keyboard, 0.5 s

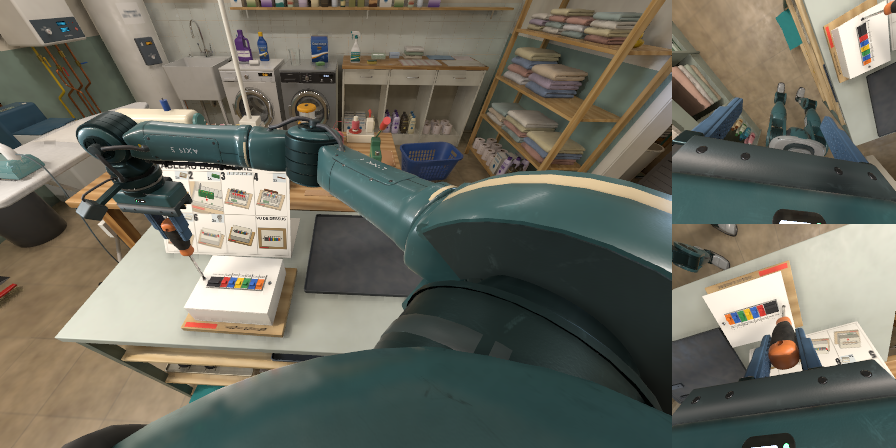R -338 364 347, -1 100 0, -99 -1 11, 32. L -335 163 24, 0 100 0, 70 1 71, 109. Base. Head -45 44. Camera 625, 0 70 72, 100 0 0

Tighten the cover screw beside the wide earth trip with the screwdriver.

R> d3 s4 e62 x32
